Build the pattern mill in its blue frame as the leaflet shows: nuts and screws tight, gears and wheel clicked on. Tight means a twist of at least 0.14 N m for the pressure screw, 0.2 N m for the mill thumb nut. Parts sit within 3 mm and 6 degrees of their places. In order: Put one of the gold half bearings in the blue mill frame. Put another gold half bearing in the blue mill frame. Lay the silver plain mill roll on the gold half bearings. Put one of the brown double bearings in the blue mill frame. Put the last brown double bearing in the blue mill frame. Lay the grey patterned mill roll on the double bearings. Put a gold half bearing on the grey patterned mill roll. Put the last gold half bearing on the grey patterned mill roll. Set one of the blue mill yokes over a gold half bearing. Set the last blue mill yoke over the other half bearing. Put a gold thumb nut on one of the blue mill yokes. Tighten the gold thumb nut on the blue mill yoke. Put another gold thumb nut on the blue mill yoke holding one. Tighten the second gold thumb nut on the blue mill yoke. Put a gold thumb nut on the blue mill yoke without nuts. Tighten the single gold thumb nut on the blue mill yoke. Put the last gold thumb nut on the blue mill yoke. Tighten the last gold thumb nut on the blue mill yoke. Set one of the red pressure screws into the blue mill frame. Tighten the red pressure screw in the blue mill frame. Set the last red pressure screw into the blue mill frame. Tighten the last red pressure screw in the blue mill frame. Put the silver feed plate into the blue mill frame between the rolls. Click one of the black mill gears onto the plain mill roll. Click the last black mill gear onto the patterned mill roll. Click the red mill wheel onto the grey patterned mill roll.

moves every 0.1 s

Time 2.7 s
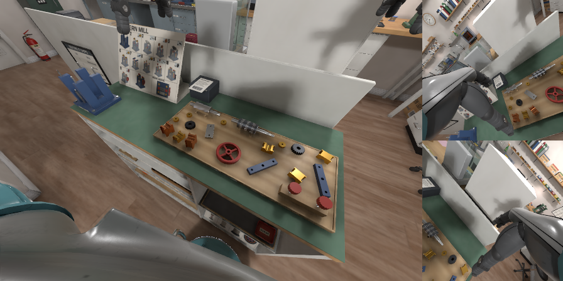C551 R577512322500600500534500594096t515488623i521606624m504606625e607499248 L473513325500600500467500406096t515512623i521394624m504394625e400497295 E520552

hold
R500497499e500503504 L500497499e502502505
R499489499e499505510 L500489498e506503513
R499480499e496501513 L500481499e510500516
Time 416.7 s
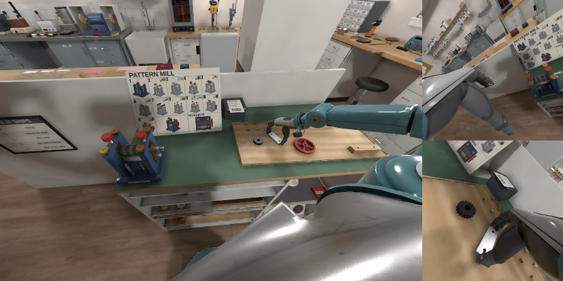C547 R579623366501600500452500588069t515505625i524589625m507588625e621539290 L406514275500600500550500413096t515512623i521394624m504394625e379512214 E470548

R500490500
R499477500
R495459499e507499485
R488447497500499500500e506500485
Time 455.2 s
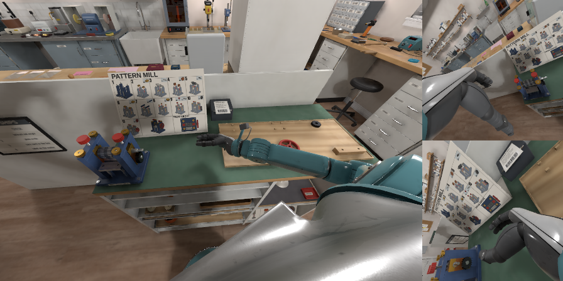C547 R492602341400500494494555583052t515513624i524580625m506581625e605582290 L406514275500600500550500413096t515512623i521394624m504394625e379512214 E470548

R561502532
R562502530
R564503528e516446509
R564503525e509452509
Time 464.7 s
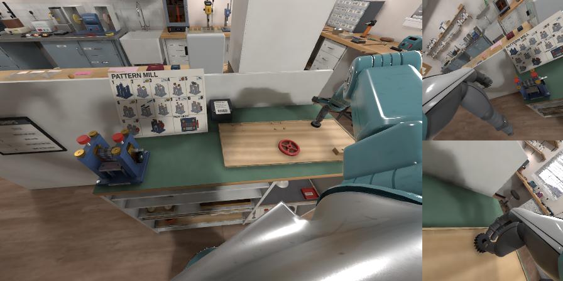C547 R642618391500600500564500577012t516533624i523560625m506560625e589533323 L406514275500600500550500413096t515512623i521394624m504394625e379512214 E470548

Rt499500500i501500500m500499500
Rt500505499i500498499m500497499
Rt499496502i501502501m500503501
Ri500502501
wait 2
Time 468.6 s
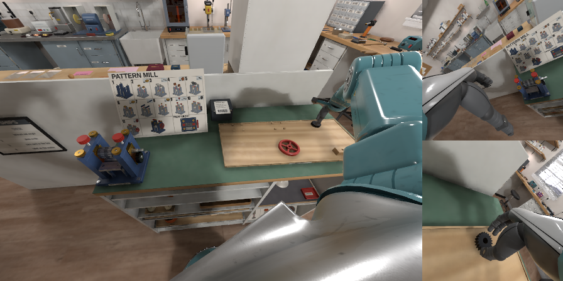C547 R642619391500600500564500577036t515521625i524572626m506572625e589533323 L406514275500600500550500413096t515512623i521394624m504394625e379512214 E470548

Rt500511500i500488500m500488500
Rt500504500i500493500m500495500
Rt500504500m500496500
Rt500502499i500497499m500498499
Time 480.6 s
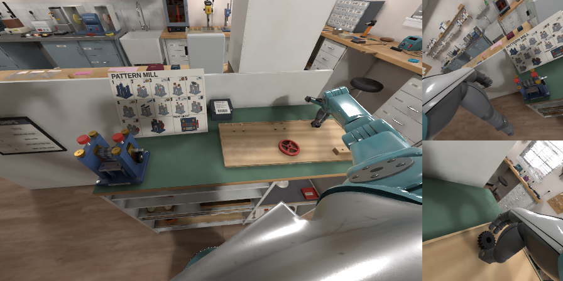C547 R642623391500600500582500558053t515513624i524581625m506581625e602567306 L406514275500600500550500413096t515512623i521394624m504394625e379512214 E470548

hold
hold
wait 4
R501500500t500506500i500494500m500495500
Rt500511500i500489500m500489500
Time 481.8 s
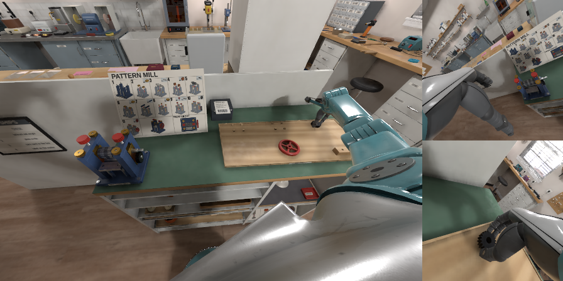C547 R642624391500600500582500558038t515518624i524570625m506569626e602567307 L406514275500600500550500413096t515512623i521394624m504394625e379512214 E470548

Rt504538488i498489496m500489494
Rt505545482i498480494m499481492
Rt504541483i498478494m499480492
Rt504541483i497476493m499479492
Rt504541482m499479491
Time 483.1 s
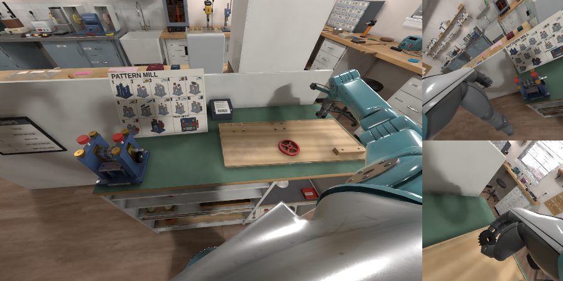C547 R636605389499600501582500558033t515523624i524572625m505570625e609561302 L406514275500600500550500413096t515512623i521394624m504394625e379512214 E470548

R443483480504495511500
R440494478506493515500
R440500477507491518500
R440501477507491518500
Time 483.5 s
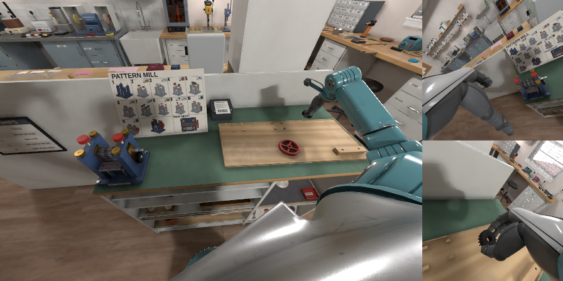C547 R611601381480598508574510566033t515523624i524572625m505570625e611572291 L406514275500600500550500413096t515512623i521394624m504394625e379512214 E470548

R439501477507491519500
R438501478507491519500e488531479
R438502478507491519500
R438502478507491518500
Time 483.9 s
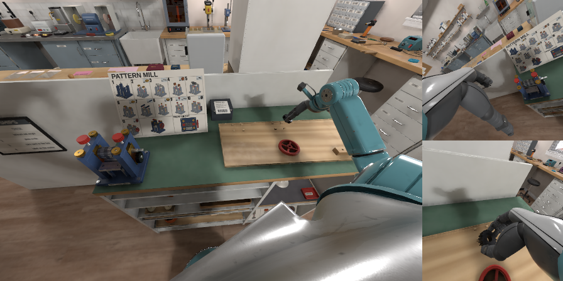C547 R585601372455588514562519576033t515523624i524572625m505570625e606585282 L406514275500600500550500413096t515512623i521394624m504394625e379512214 E470548

R438502479507491518500
R438502479507490519500
R438502479507490519500
R438502479507491519500
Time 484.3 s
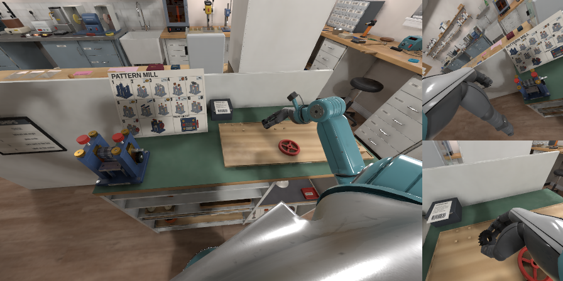C547 R558601363433572514545525586033t515523624i524572625m505570625e597597273 L406514275500600500550500413096t515512623i521394624m504394625e379512214 E470548

R438502479507491518500
R438503479507491518500t503541482
R438503479508491518500
R438503480508491518500
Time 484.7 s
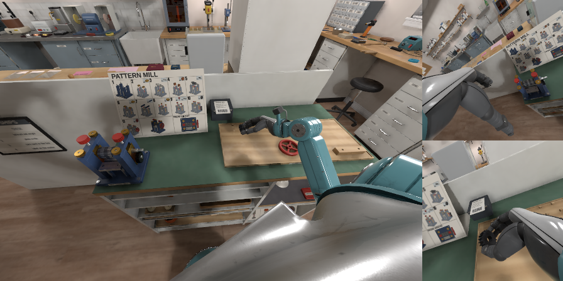C547 R532601354415551511527524593033t514523624i524571625m505570625e584607264 L406514275500600500550500413096t515512623i521394624m504394625e379512214 E470548

R438503480507490518500
R438503480507490518500e479507481
R438502480508491518500e492502487
R438503480508491518500e498501494
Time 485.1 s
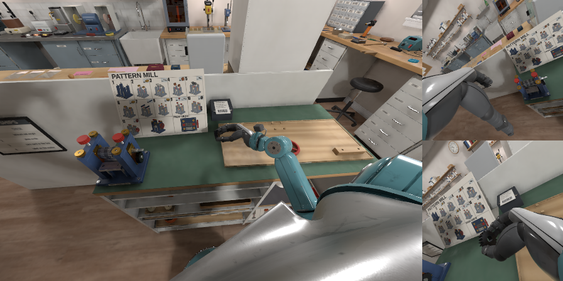C547 R505601346404527503508518598033t513523624i524571625m505570625e575611256 L406514275500600500550500413096t515512623i521394624m504394625e379512214 E470548

R441504481507491517500e497502501
R445504483506492515500e492502505
R457503486504494512500e491502507
R470502490503496509500
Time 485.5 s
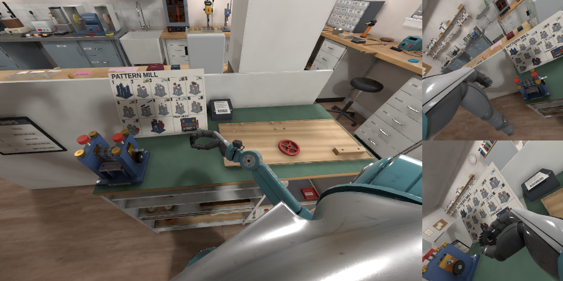C547 R482602338400506494494510599033t513523624i524571625m505570625e571612258 L406514275500600500550500413096t515512623i521394624m504394625e379512214 E470548

R480502494502497505500
R482501495502498503500
R466500490e481504503
R448500484e466506501
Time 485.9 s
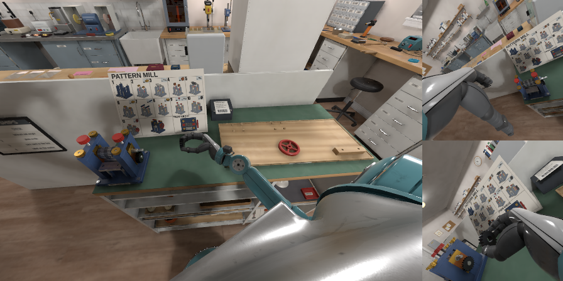C548 R471602335400500491491507599033t513523624i524571625m505570625e567612260 L406514275500600500550500413096t515512623i521394624m504394625e379512214 E470548

R441500483e455506497
R445500487e451503493
R457499491t506541482m500479492e460500494
R470499495e474499499
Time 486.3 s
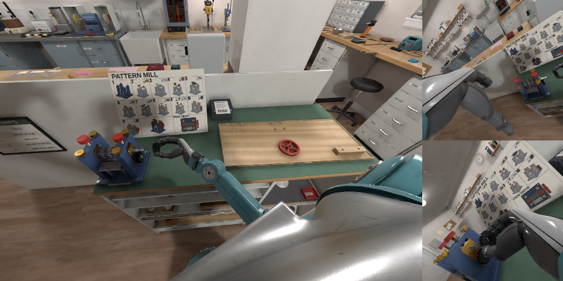C547 R449602329400500491491506599033t513523624i524571625m505570625e549614258 L406514275500600500550500413096t515512623i521394624m504394625e379512214 E470548

R482500497e486499502
R489500499e493500502
hold
hold
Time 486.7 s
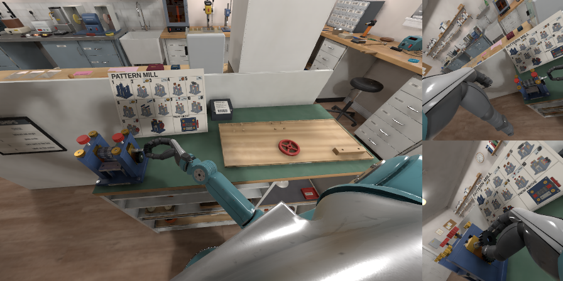C547 R443602328400500491491506599033t513523624i524571625m505570625e545614259 L406514275500600500550500413096t515512623i521394624m504394625e379512214 E470548

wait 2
R500500500
hold
Rt507541482i497476492
hold
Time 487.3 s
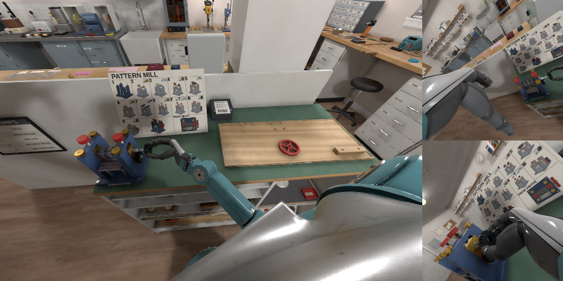C547 R444602328400500491491507599033t514523624i523571625m505570625e545614259 L406514275500600500550500413096t515512623i521394624m504394625e379512214 E470548

hold
R499500500500501501500
R497500499500502502500
R496500498e498500499
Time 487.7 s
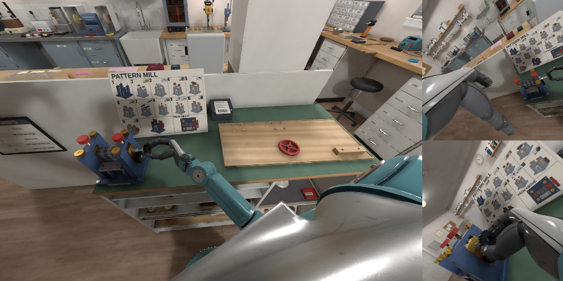C547 R443602328400499493492506600033t515523624i523571625m505570625e544613258 L406514275500600500550500413096t515512623i521394624m504394625e379512214 E470548

R495500498500501501500e499500502
R494500500e498499504
R494500500
R494499499
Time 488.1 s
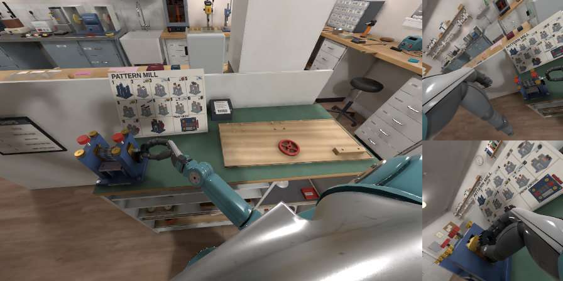C547 R440602328400498493493506600033t515523624i523571625m505570625e543613259 L406514275500600500550500413096t515512623i521394624m504394625e379512214 E470548

R494500499
R494500499e498500504
R495500500
R495499500
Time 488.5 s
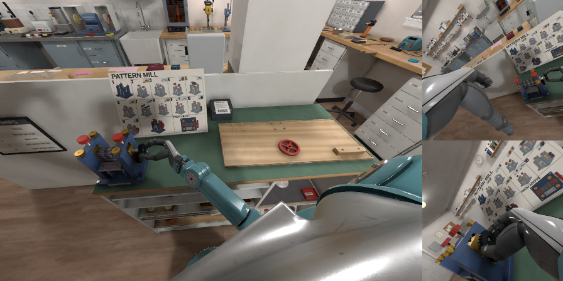C548 R438602328400498493493506600033t515523624i523571625m505570625e542613260 L406514275500600500550500413096t515512623i521394624m504394625e379512214 E470548

R494499499
R494500499e498499504
R494500500e499500506
R495500500
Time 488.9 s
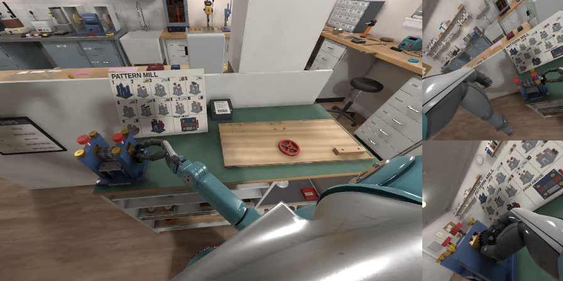C547 R436602327400498493493506600033t515523624i523571625m505570625e541613261 L406514275500600500550500413096t515512623i521394624m504394625e379512214 E470548

R494500499t504542482
R494499499
R494500500e497499504
R494500500e498499505
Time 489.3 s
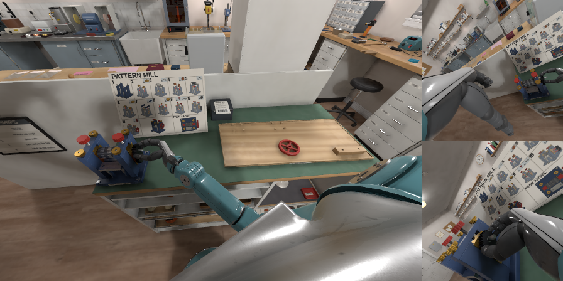C547 R433602327400498493493506600033t514523624i523571625m505570625e539613262 L406514275500600500550500413096t515512623i521394624m504394625e379512214 E470548

R494500500
R496500500
hold
hold
Re502500504
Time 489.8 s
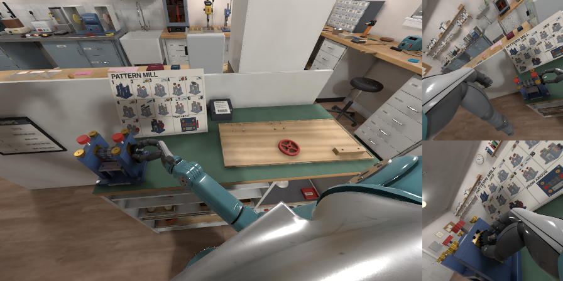C547 R432602327400498493493506600033t514523624i523571625m505570625e538612263 L406514275500600500550500413096t515512623i521394624m504394625e379512214 E470548

Re505500509
R498500500e507500513
Re508500514
Re508499514
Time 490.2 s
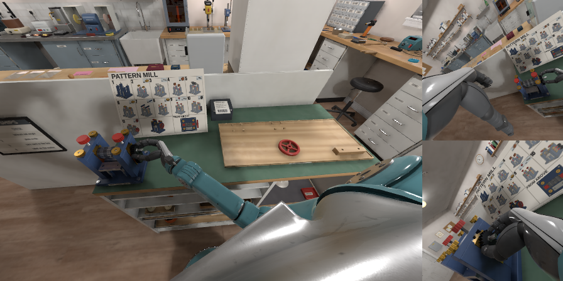C547 R432602327400498493493506600033t514523624i523571625m505570625e541612267 L406514275500600500550500413096t515512623i521394624m504394625e379512214 E470548

Re508499514
Re507498514
Re508498516
Re508497517
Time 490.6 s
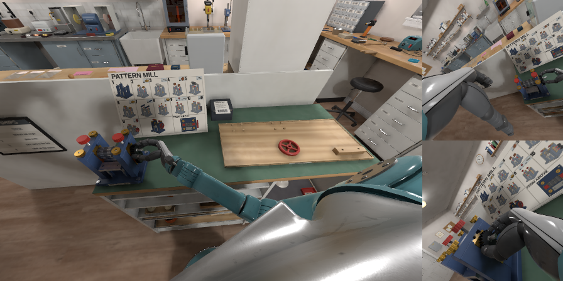C547 R432602327400498493493506600033t514523624i523571625m505570625e545612273 L406514275500600500550500413096t515512623i521394624m504394625e379512214 E470548

Re508496519
R497499499
R495499499
R493499499
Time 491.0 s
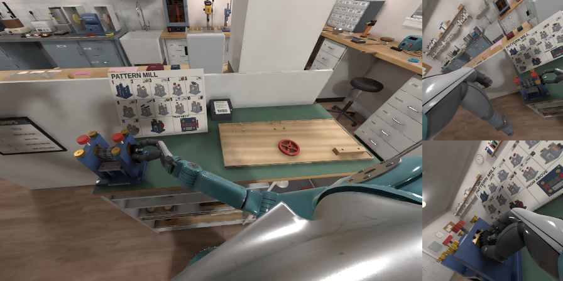C547 R431602327400498493493506600033t514523624i523571625m505570625e546611278 L406514275500600500550500413096t515512623i521394624m504394625e379512214 E470548

R491500499
R489500499
R488499498
R488499498t506543481i498478493
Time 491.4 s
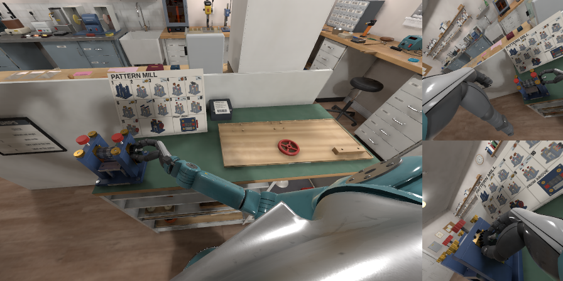C547 R430602327400498494493506600033t514522624i523570625m505569624e545611278 L406514275500600500550500413096t515512623i521394624m504394625e378512214 E470548

hold
hold
R493499498
R497499499
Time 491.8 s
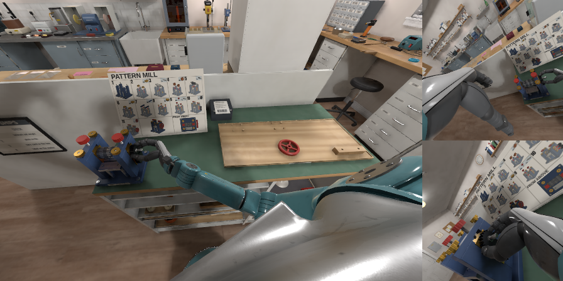C547 R431602327400498494494506600033t513522624i523570625m505569624e545611277 L406514275500600500550500413096t515512623i521394624m504394625e378512214 E470548

R499499499
R501499499
R502499499e505499505
R503500499e506499505
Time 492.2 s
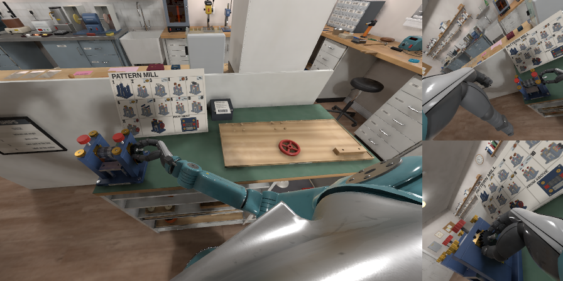C548 R432602327400498494494506600033t513522624i523571625m505569625e547611278 L406514275500600500550500413096t515512623i521394624m504394625e379512214 E470548

Re504499503
hold
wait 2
R500500500500500500500
hold
